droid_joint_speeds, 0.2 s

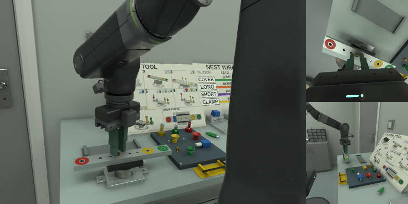R joints -20 23 93 0 65 169, 482 83 88, 0 0 -100, 51 -86 0, 18. Torso joints 374. Base. Camera 18 194 364, 88 -38 -29, -37 -92 7

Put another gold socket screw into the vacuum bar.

[0.14, -0.07, -0.10, 0.00, 0.17, -1.14, 0.78, 0.000, 0.000, 0.000, 0.00]
